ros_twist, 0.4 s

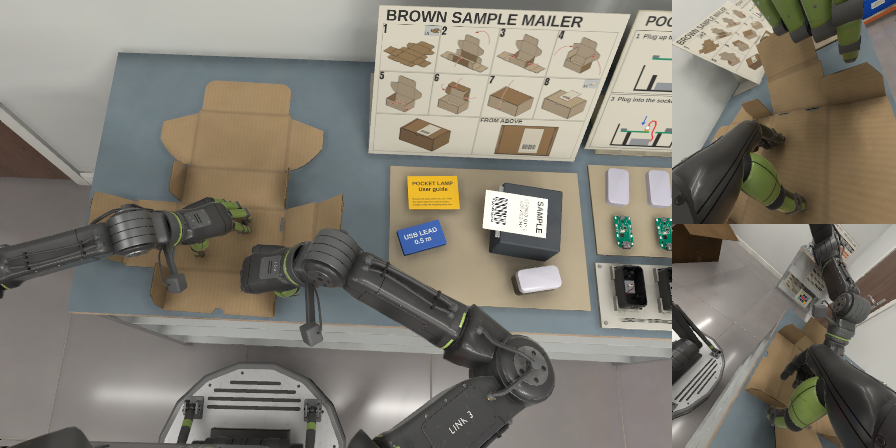R 335 -112 108, 0 -1 -100, 5 100 -1, 29, tips 15 13 125, 15 71 126, 6 43 74, -10 40 66, -21 39 60. L 449 -2 17, 1 -2 -100, -54 84 -2, 86, tips 15 2 125, 21 -97 127, 4 -99 125, -12 -100 122, -28 -99 105. Base. Camera 163 -228 1014, 31 1 -95, 2 -100 0

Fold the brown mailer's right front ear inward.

right_twist: {linear: {x: 0.001, y: -0.003, z: -0.021}, angular: {x: 0.00, y: 0.00, z: 0.00}}
right_gripper: {position: 0.012}
right_thumb: {thumb_x: 0.001, thumb_y: 0.028, thumb_z: -0.005}
right_index: {index_x: 0.003, index_y: -0.032, index_z: -0.007}
right_middle: {middle_x: 0.000, middle_y: 0.000, middle_z: -0.003}
right_ring: {ring_x: 0.000, ring_y: 0.000, ring_z: -0.003}
right_little: {little_x: 0.000, little_y: 0.000, little_z: -0.003}
left_twist: {linear: {x: -0.002, y: 0.000, z: -0.024}, angular: {x: 0.00, y: 0.00, z: 0.00}}
left_gripper: {position: 0.087}
left_thumb: {thumb_x: 0.000, thumb_y: 0.000, thumb_z: 0.000}
left_index: {index_x: 0.000, index_y: 0.000, index_z: 0.000}
left_middle: {middle_x: 0.000, middle_y: 0.000, middle_z: 0.000}
left_ring: {ring_x: 0.000, ring_y: 0.000, ring_z: 0.000}
left_little: {little_x: 0.000, little_y: 0.000, little_z: 0.000}
cmd_vel: {linear: {x: 0.000, y: 0.000}, angular: {z: 0.000}}
